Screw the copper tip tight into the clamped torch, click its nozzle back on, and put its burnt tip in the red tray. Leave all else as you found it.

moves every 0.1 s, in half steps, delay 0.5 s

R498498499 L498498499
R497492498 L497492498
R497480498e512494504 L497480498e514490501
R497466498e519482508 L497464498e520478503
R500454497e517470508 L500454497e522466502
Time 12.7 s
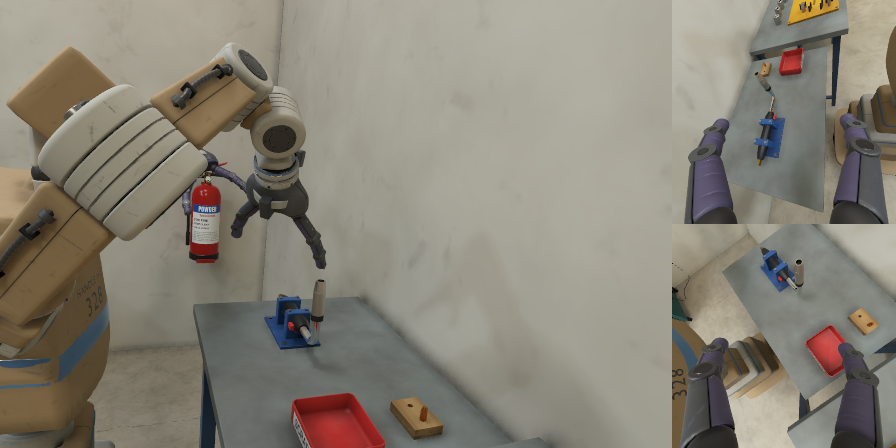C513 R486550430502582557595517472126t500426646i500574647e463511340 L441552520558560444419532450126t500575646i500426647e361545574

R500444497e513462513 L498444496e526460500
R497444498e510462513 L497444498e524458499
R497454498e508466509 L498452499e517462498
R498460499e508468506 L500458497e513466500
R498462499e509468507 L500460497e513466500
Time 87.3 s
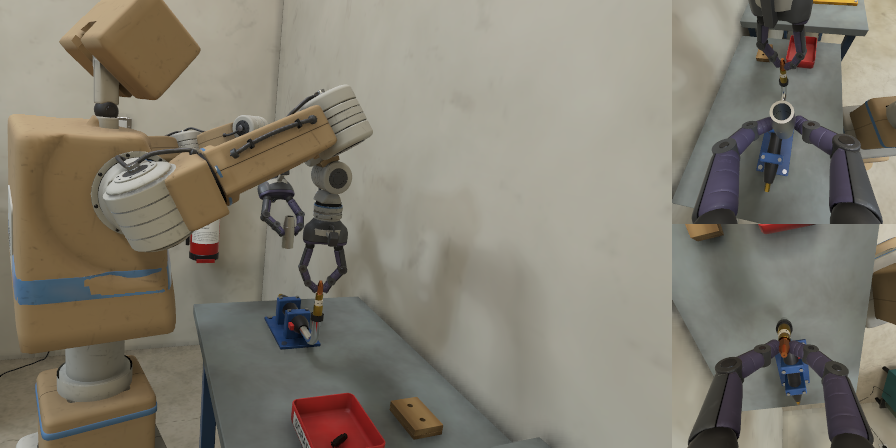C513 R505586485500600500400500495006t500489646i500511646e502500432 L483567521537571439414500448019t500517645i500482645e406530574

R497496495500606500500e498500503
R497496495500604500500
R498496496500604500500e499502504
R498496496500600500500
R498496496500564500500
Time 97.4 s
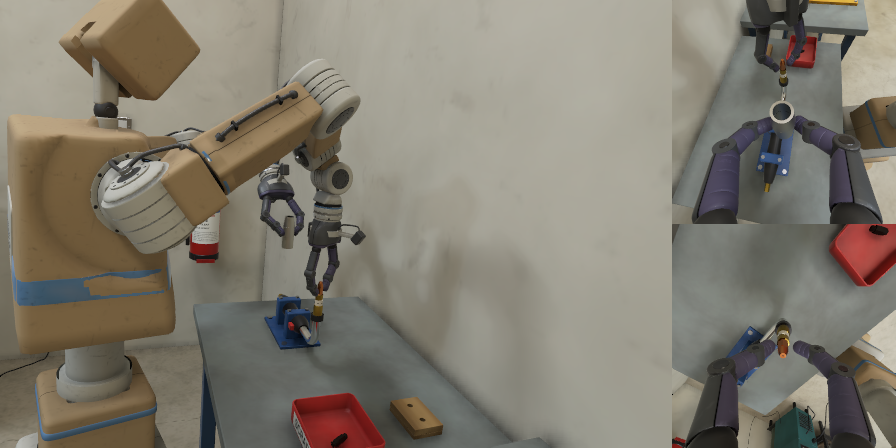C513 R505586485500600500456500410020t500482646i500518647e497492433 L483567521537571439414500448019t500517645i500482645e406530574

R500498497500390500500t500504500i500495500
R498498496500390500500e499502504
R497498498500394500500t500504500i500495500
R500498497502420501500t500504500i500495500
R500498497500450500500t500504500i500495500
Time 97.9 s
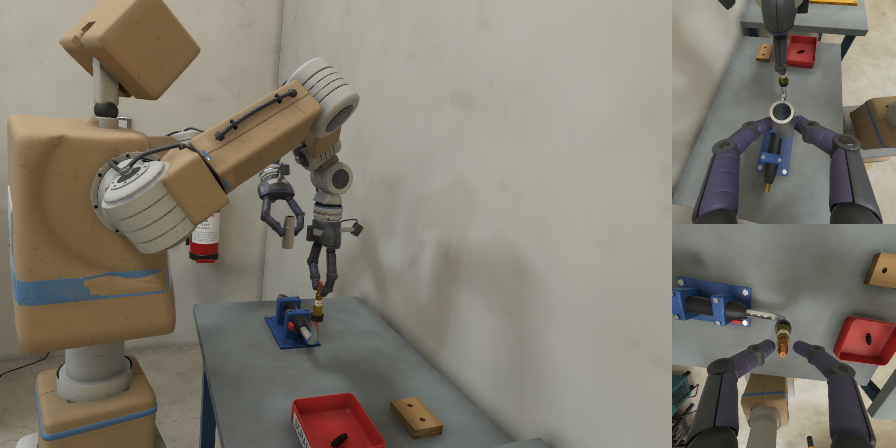C513 R505586485500600500562500421020t500482646i500518647e496492433 L483567521537571439414500448019t500517645i500482645e406530574

R500496497500474500500t500499500i500499499
R498496496500486500500t500516492i500475487
R498498496500498500500t500532480i500456466
R498498496500506500500t500541468i500447447
Rt500539469i500448449
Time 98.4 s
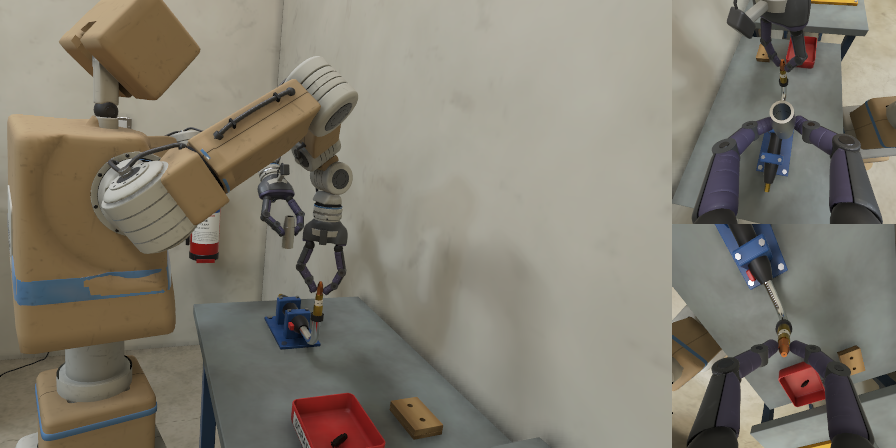C513 R505586485500600500600500494011t500486646i500514647e495491433 L483566521537571439414500448019t500517645i500482645e406530574

hold
Rt500538470
Rt500538471
R500494497500508500500
R500496497500546500500
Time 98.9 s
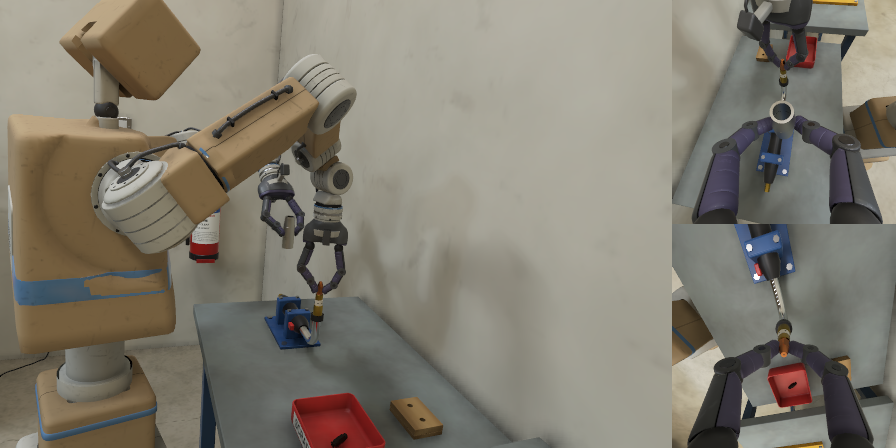C513 R505586485500600500600500504004t500489644i500510645e495491433 L483567521537571439414500448019t500517645i500482645e406530574

R500496497502586501500
R500496497502606501500
R500496497500608500500
R500496497500608500500
R501496496500610500500
R501496496500608500500
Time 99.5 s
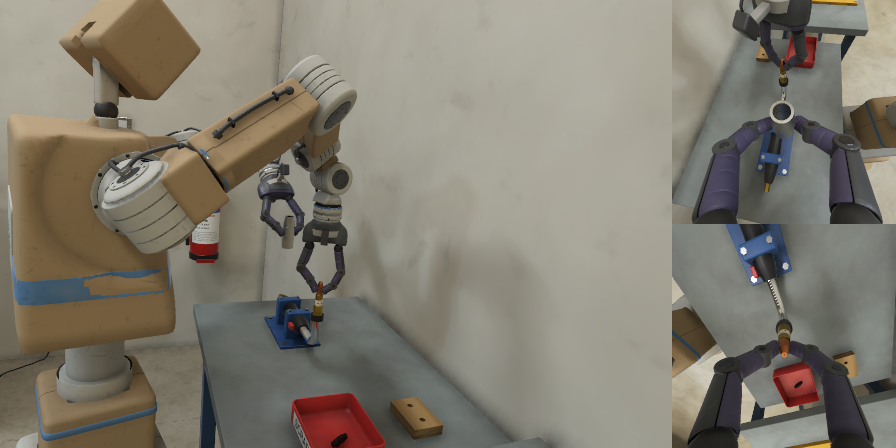C513 R505586485500600499599500490004t500490644i500511645e495491433 L483566521537571439414500448019t500517645i500482645e406530574

R501496496500610500500
R501496496501608498500
R501496496500612500500e505512504
R499496494500610500500
R499496494500610500500e496498505
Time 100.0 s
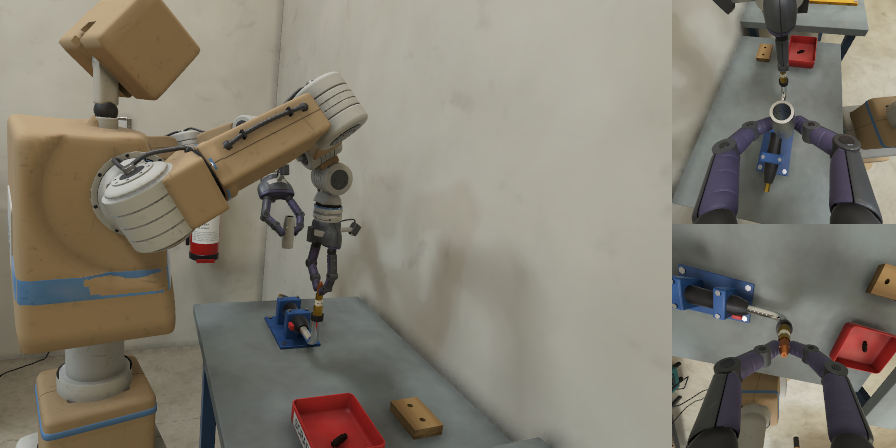C513 R505586485500600500545500411004t500490644i500510645e500497432 L483566521537571439414500448019t500517645i500482645e406530574

R501496493500608500500
R499496494498608499500e496500505
R499496494500608500500e493496505
R498496493500604500500
R498496493500592500500e500504503
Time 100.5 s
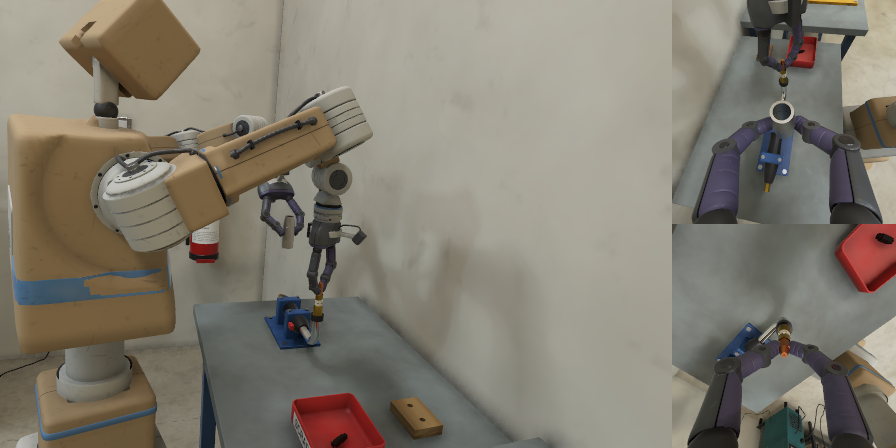C513 R505586485500600500446500416004t500490644i500510645e503501432 L483566521537571439414500448019t500517645i500482645e406530574

R498496493500578500500e496496505
R498496493500562500500
R498496493500552500500
R498496493500542500500e495498506
R497496495498534499500
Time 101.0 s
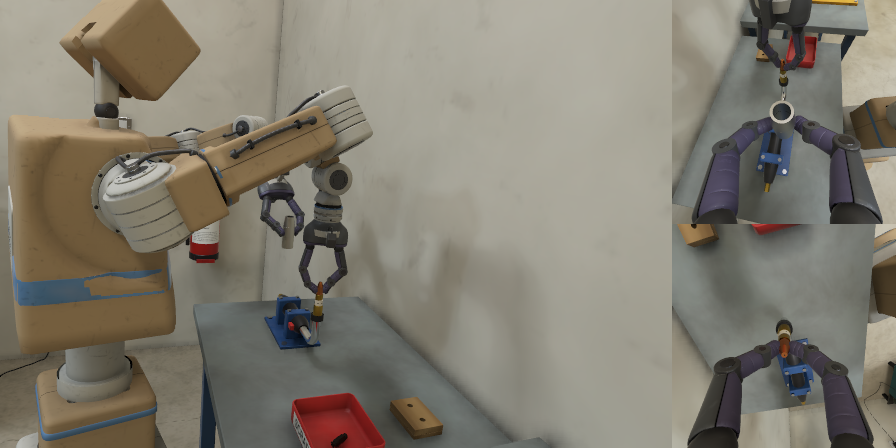C513 R505587485500600500400500500004t500490644i500510645e503501432 L483567521537571439414500448019t500517645i500482645e406530574

R497496495498530499500e492496507
R497496495500528500500
R497496495500526500500
R497496495500524500500
R497496495500522500500
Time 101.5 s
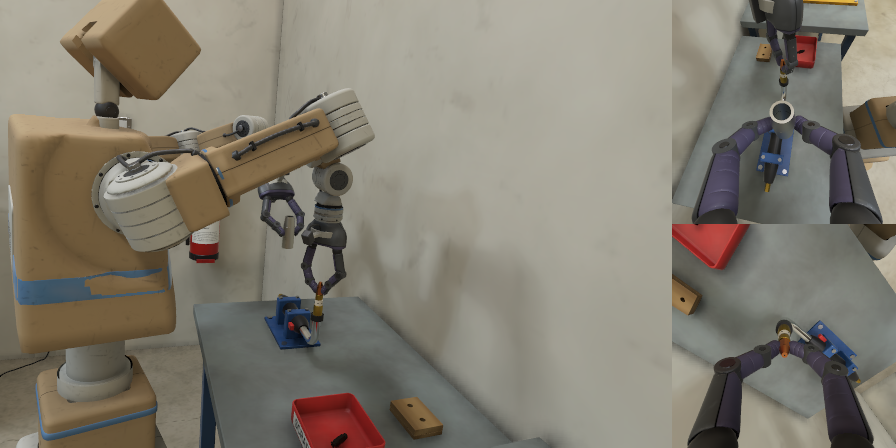C513 R505587485500600501416500555004t500490644i500511645e503501432 L483567521537571439414500448019t500517645i500482645e406530574

R497496495500522500500
R497496495500522500500e495496506
R497496495500520500500
R497496495500520500500
R497496495499520502500e495500506
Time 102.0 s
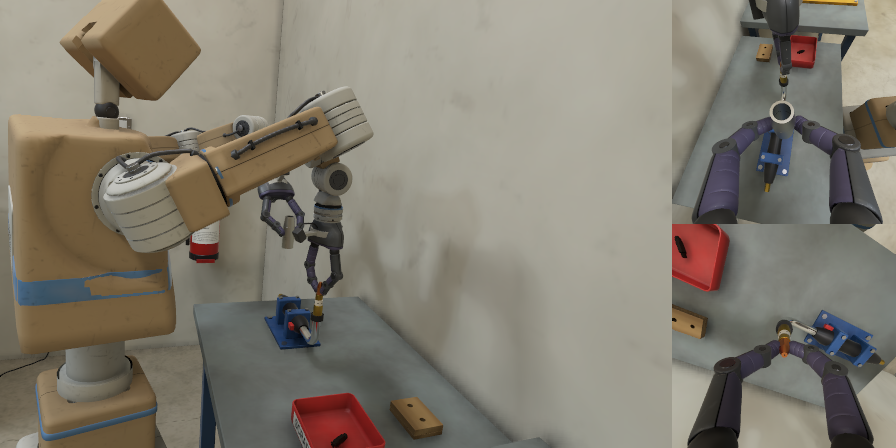C513 R505587485500600500434500575004t500490644i500511645e503501432 L483566521537571439414500448019t500517645i500482645e406530574

R497496495499520502500
R497494495500518500500
R498498496500500500500
R498498496500492500500
hold
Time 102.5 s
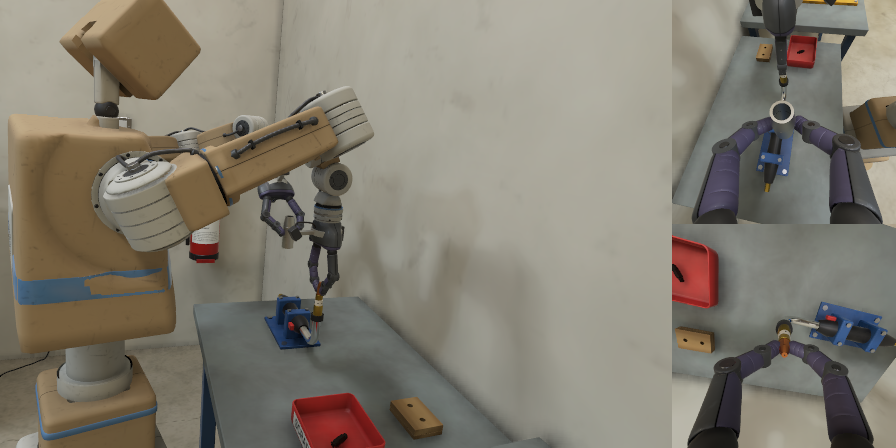C513 R505587485500600501450500587004t500490644i500511645e503501432 L483566521537571439414500448019t500517645i500482645e406530574

hold
hold
Rt500535475i500450455
Rt500518491i500472485
Rt500499500i500500501
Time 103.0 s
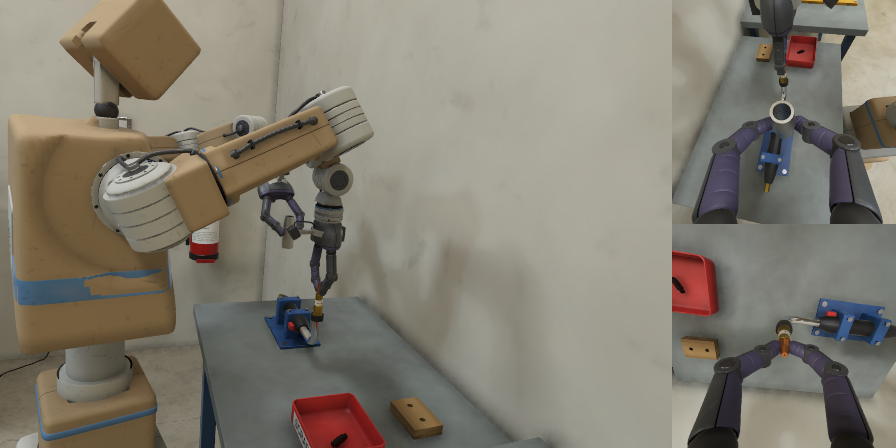C513 R505587485500600500457499590004t500490644i500511645e503500432 L483566521537571439414500448019t500517645i500482645e406530574

Rt500498500i500502500
Rt500496500i500504500
hold
Rt500497500
Rt500499500
Rt500498501i500503500
Rt500498501
Rt500497501
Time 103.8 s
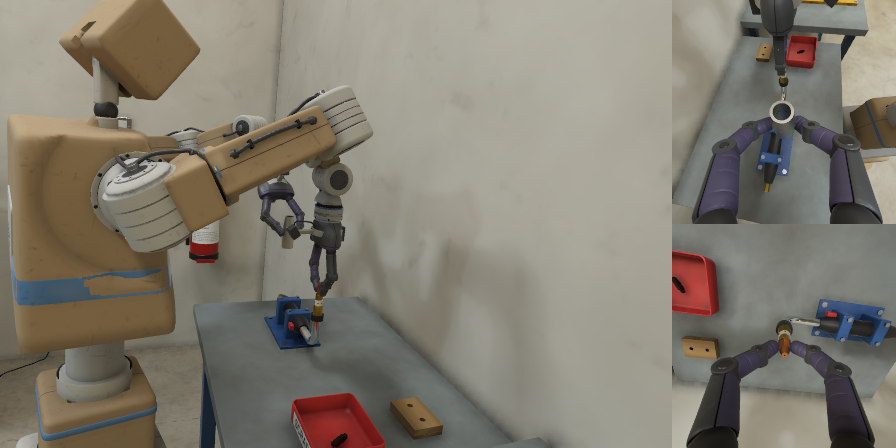C513 R505587485500600500457500590012t500486645i500515646e503500432 L483566521537571439414500448019t500517645i500482645e406530574

hold
Ri500501500
hold
hold
hold
R498498499
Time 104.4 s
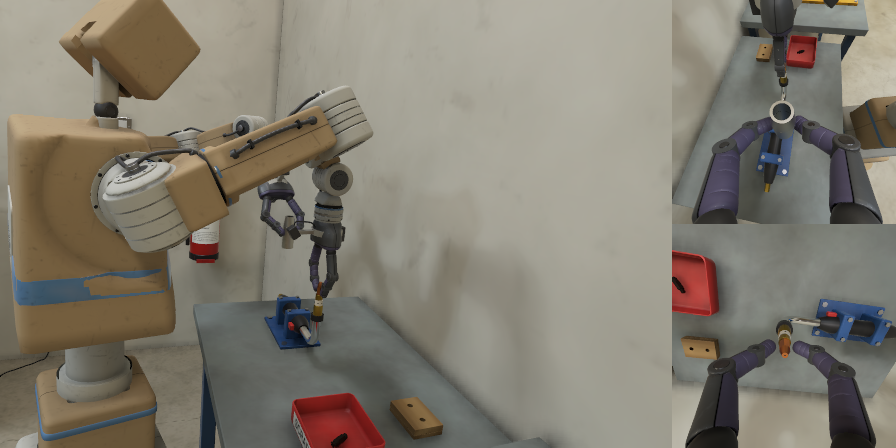C513 R505587485500600500457500590020t500481646i500518646e503500432 L483566521537571439414500448019t500517645i500482645e406530574

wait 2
R500486497t500498500i500501500
R498472496
R497448490501500498500 Lt500459472i500555452
R498430480502500497500t500494500i500507500e481448475
R497436449506500492500t500482500i500518500e496444441
R496450418510500487500i500517500e516458406 L498498496
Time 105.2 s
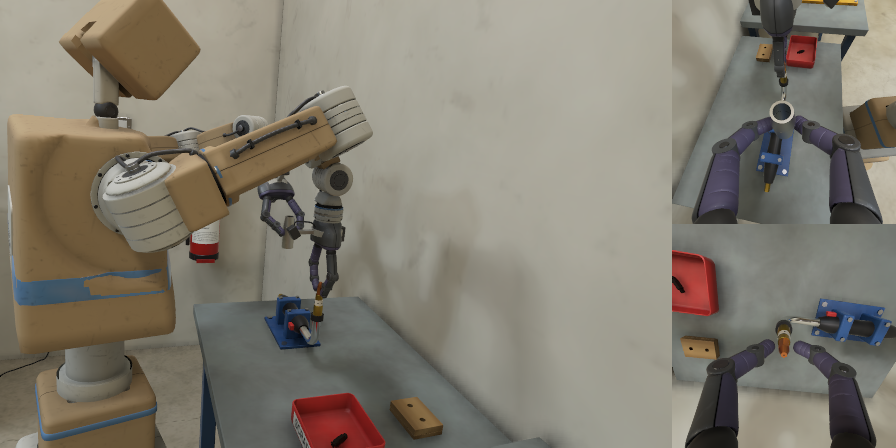C513 R505586485500600500457500590021t500481646i500519646e503501432 L483566521537571439414500448019t500517645i500482645e406530574

R496462402512500484500t500489500 L504498488
R497470401512500484500 L511498476
R496472402512500484500 L521498461
R496472402512500484500e497490388 L531498445
R496474405512500484500e480484387 L540498430
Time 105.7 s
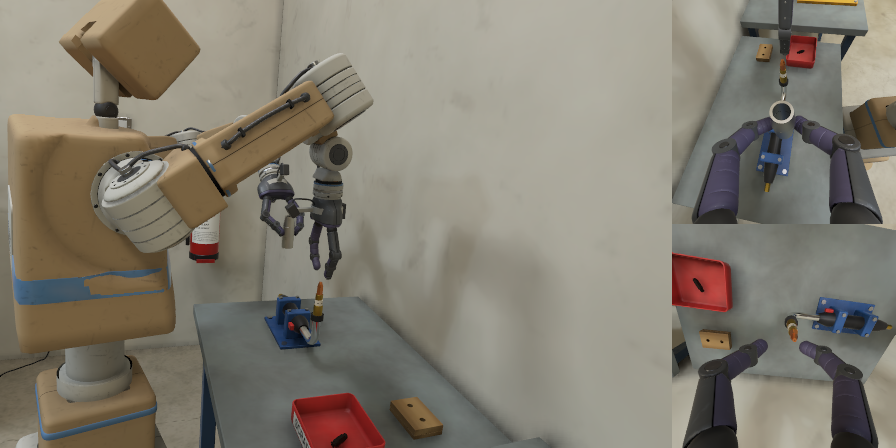C513 R505572478504600504457498590045t500468646i500530647e501490424 L483567521537571439414500449019t500517645i500482645e406530574

R495478417510500487500e475490403 L542496421
R494482439506500489500 L545498418
R496488463502502494500 L545498424
R498494486 L541498433
R497496498500500500500 L533498442
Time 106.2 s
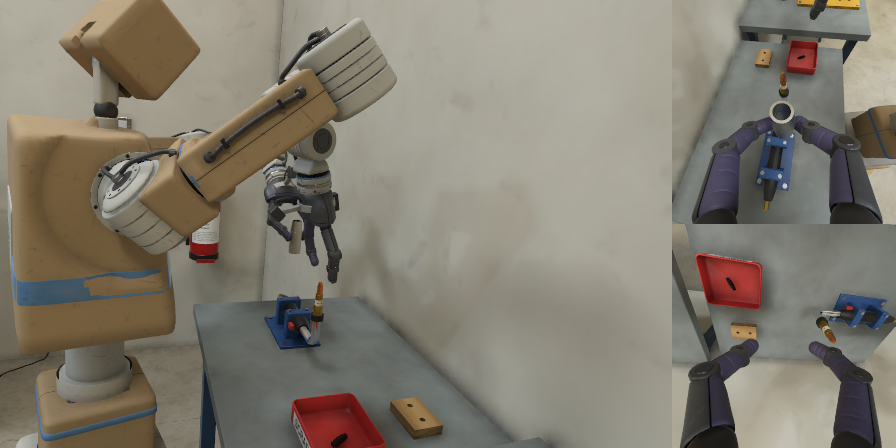C513 R505564452520596517456493589059t500462646i500537646e504485392 L489567511536571439414500449019t500517645i500482645e412530570

L521498458
L511496473
L503496487
hold
hold
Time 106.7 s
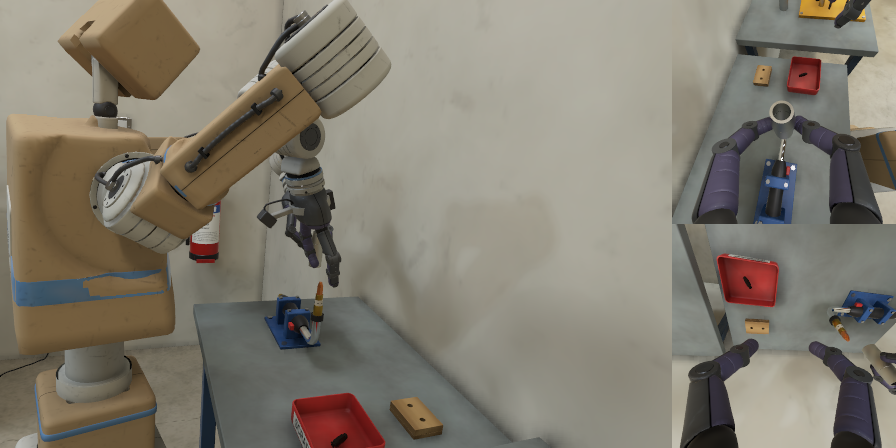C513 R505562441526594522456492589059t500462646i500537646e499484375 L502567491536571439414500449019t500517645i500482645e427528556

hold
hold
L496496502
R495498503 L495496503
L495496503
R496496502
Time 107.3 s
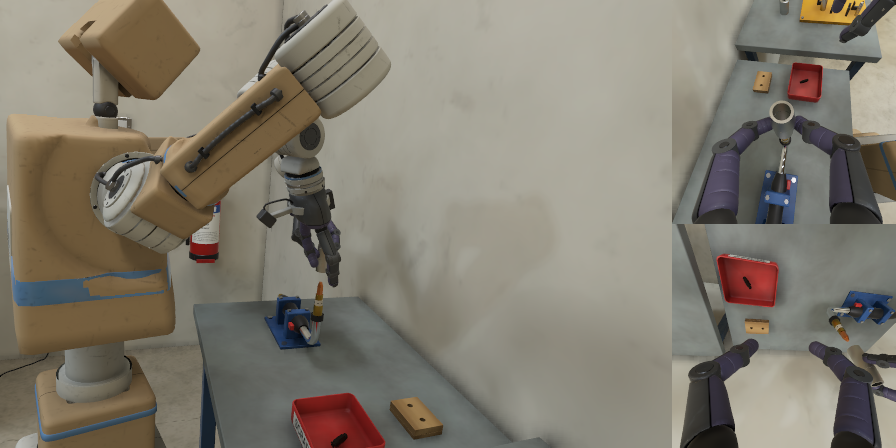C513 R504561441526594522456492589059t500462646i500537646e499484375 L504567485536571440414500449019t500517645i500482645e431527550

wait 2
L496510499
L497522500
L496532502
L496540502
L497544500
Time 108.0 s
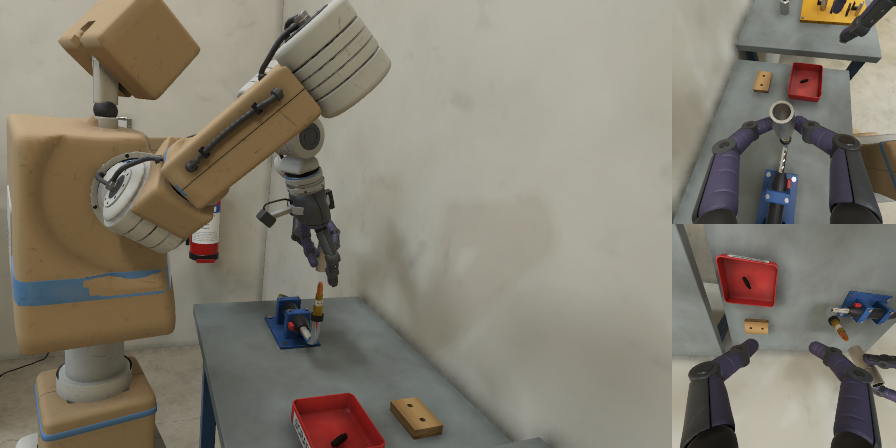C513 R504561441526594522456492589059t500462646i500537646e499484375 L504567486537571440414500448019t500517645i500482645e430527551

L497544500
L496544502
L496542502e496522502
L497534500e497516500
L497526500
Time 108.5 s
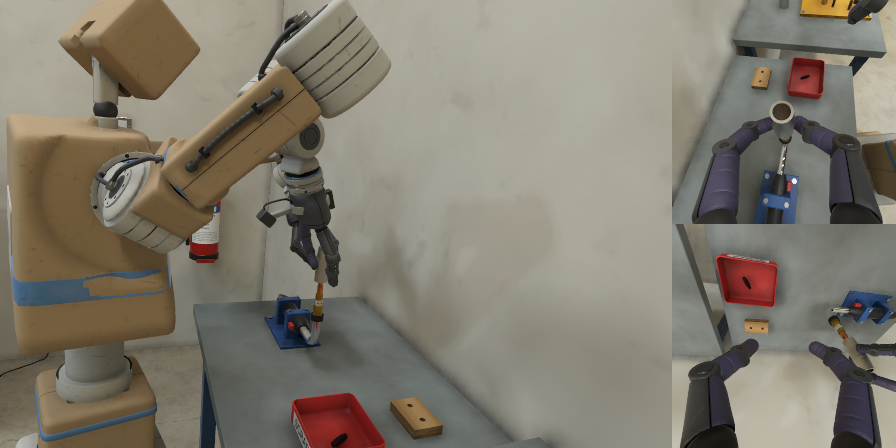C513 R504561441526594522456492589059t500462646i500537646e499484375 L504574486536571439414500449019t500517645i500482645e430532551

L496522502
L496520502
L496522502
L496522502
L495526503
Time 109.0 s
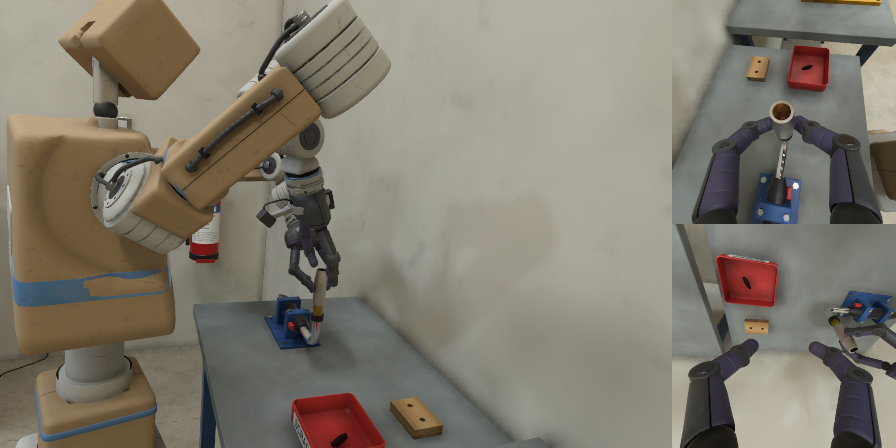C513 R504562441526594522456492589059t500462646i500537646e499484375 L504586486536571439414500449019t500517645i500482645e430539552

L495528503
hold
L495520503t500459471i500555454
hold
hold
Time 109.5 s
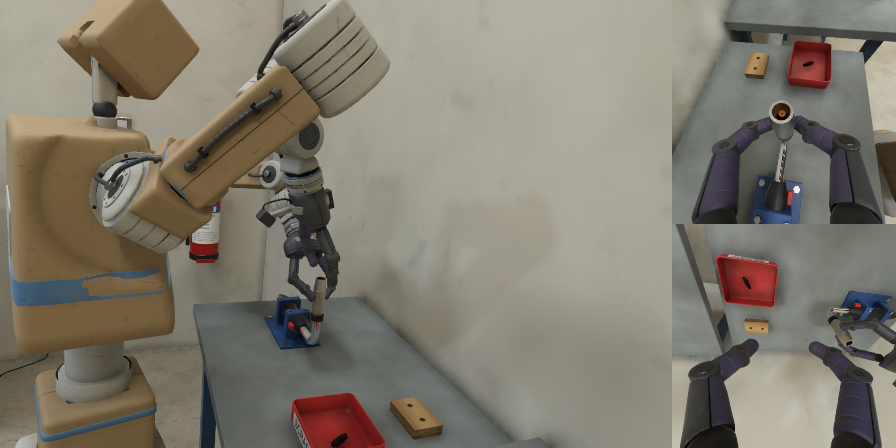C513 R504561441526594522456492589059t500462646i500537646e499484375 L504591486537570439414501449019t500517645i500482645e429543552

L495512503
L496504502
L496498502
L496492502
L497492500
hold
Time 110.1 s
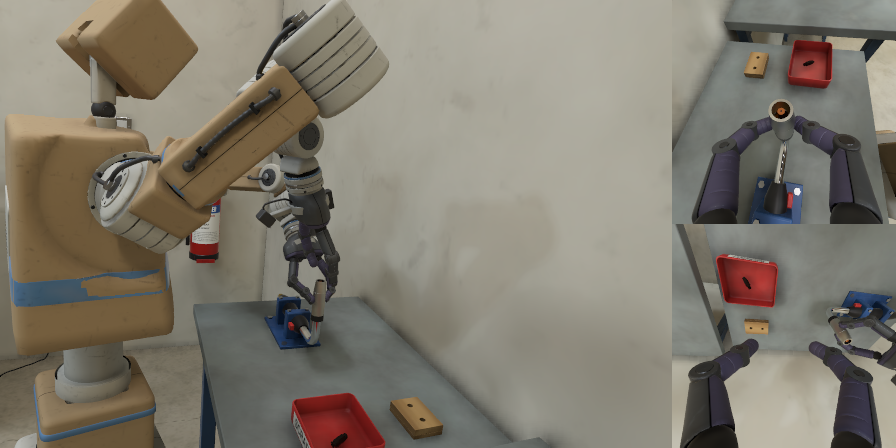C513 R504561441526594522456492589059t500462646i500537646e499484375 L504592486537570439414501449019t500517644i500482645e429543551

hold
Lt500476488i500534482
Lt500501500i500501500
Lt500502500i500499500
Lt500504500i500497500
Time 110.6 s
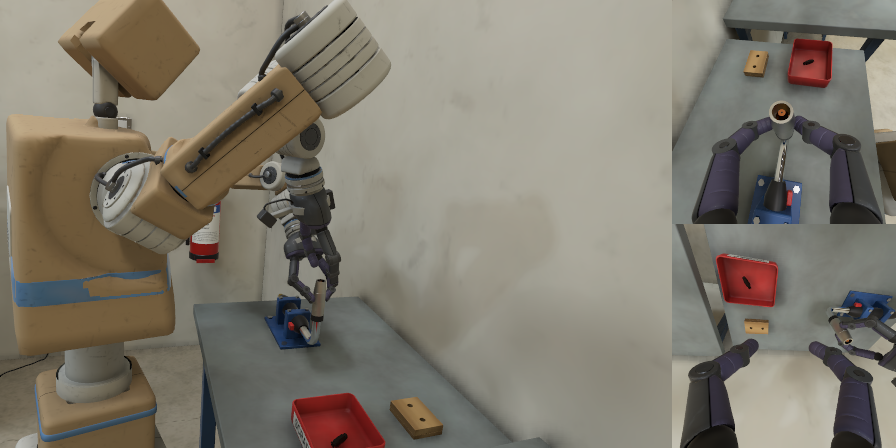C513 R504561441526594522456492589059t500462646i500537646e499484375 L504592486536571440414500448019t500517645i500482645e429543551

Lt500507500i500493500
Lt500508500i500492500
Lt500506501
Li500497501
L493494505t500512501i500489501
L490486510t500515500i500485500
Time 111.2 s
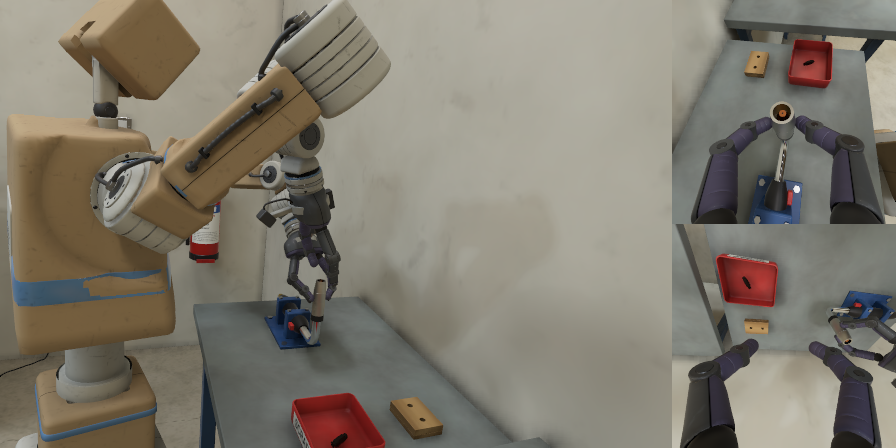C513 R504561441526594522456492589059t500462646i500537646e499484375 L505591486537571440414500448026t500521645i500479646e429542551

L484472520
L475456534
L468444546
L464434555i500499500
L465434554e470458538
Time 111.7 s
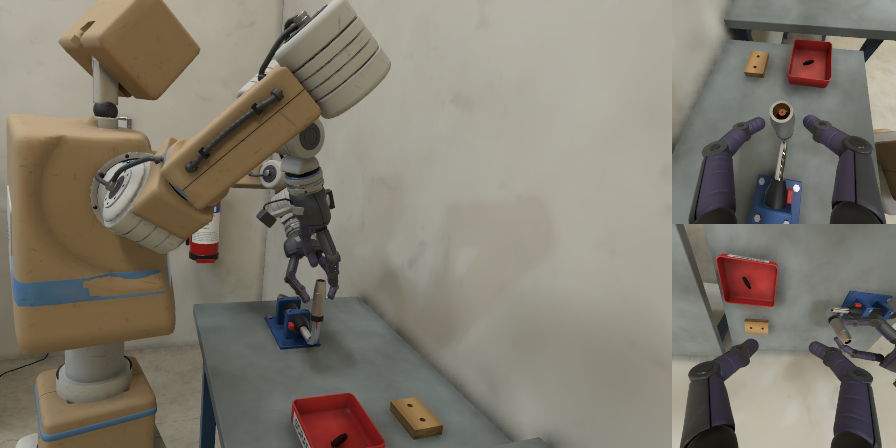C513 R504561441526594522456492589059t500462646i500537646e499484375 L504591486537571440414500448051t500534646i500467647e429542551

L466440550
L472452539
L482466526
L490482513
L495492503
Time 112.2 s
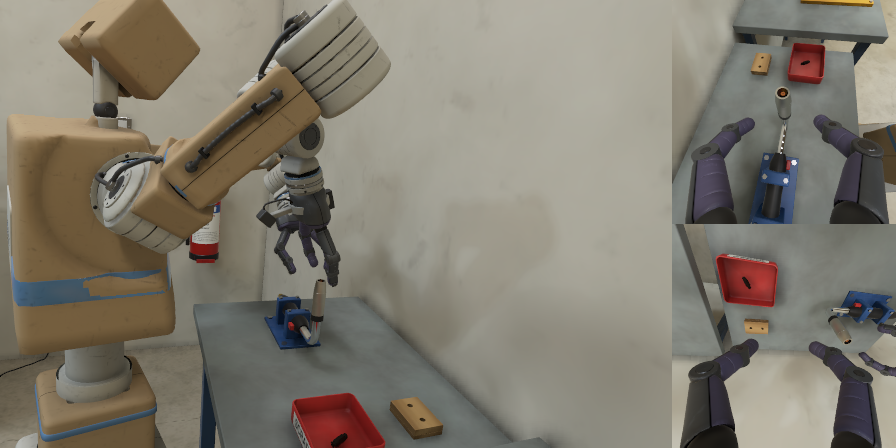C513 R504561441526594522456492589059t500462646i500537646e499484375 L497577498537571440415501448069t500543646i500457646e423537560

hold
hold
hold
hold
hold
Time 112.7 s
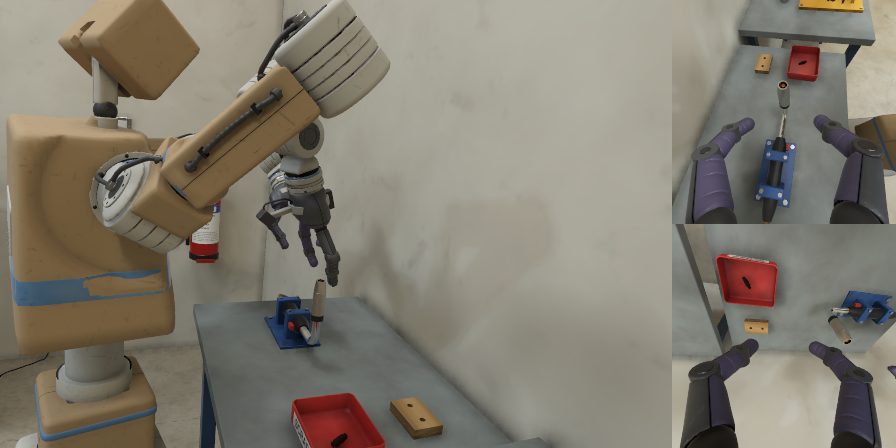C513 R504561441526594522456492589059t500462646i500537646e499484375 L493568505537571440414500448070t500543646i500457646e417530566

hold
hold
hold
hold
hold
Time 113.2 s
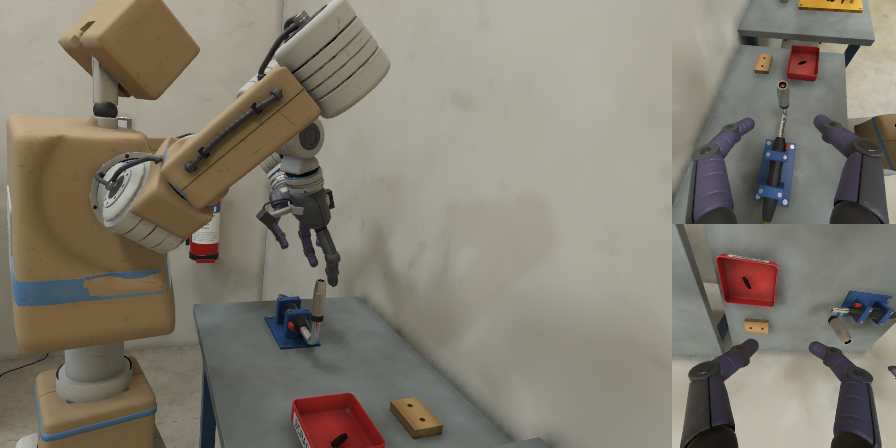C513 R504561441526594522456492589059t500462646i500537646e499484375 L492568505537571440414500448070t500543646i500457646e417530566

hold
hold
hold
hold
hold
